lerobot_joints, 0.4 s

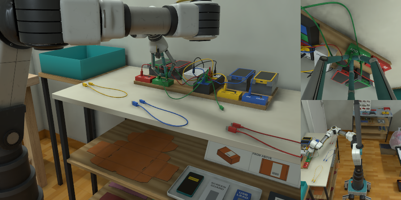R joints 94 37 -97 105 59 -74 -15, 730 -111 68, 46 0 -89, 1 100 0, 2, tips 0 -12 198, 4 4 199, -3 4 197. Torso joints 274. Base. Camera -305 -700 403, 78 51 -36, 55 -84 0
{"j1.pos": 93.9, "j2.pos": 36.8, "j3.pos": -96.8, "j4.pos": 105.3, "j5.pos": 59.3, "j6.pos": -74.0, "j7.pos": -15.1, "grip.pos": 1, "thumb_x.pos": 0.0, "thumb_y.pos": -11.8, "thumb_z.pos": 198.2, "index_x.pos": 3.8, "index_y.pos": 3.9, "index_z.pos": 199.3, "middle_x.pos": -2.6, "middle_y.pos": 4.0, "middle_z.pos": 196.7, "t1.pos": 273.7, "forward.pos": 0.0, "left.pos": 0.0, "turn_left.pos": 0.0}

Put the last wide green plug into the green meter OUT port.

{"j1.pos": 92.9, "j2.pos": 37.2, "j3.pos": -97.4, "j4.pos": 106.2, "j5.pos": 56.5, "j6.pos": -73.3, "j7.pos": -13.7, "grip.pos": 24, "thumb_x.pos": 0.0, "thumb_y.pos": 16.9, "thumb_z.pos": 186.4, "index_x.pos": -30.2, "index_y.pos": -17.6, "index_z.pos": 177.9, "middle_x.pos": 25.8, "middle_y.pos": -14.6, "middle_z.pos": 180.3, "t1.pos": 273.7, "forward.pos": 0.0, "left.pos": -0.1, "turn_left.pos": 0.0}
